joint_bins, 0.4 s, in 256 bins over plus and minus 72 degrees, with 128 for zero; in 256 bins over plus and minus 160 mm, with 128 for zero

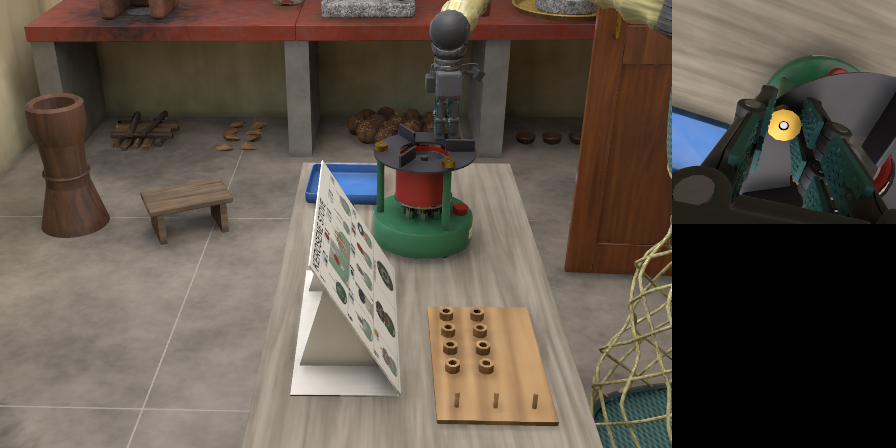R joints 103 67 72 125 91 82 70, 589 -307 237, -1 0 -100, 21 98 -1, 24. Torso joints 728. Camera 1159 1412 943, -16 -87 -47, -98 19 -2

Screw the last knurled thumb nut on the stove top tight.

129 128 128 128 128 128 201 0 127
